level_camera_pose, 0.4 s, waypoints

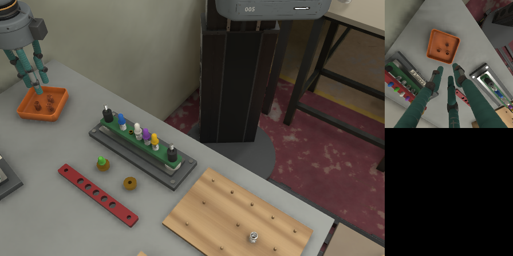R -390 602 645, 0 100 -1, 59 1 80, 30. Base. Camera 737, 0 77 64, 100 0 0
R402651411500600499559501580030 B500500500

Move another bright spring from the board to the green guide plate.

R432650391500600499559500580030
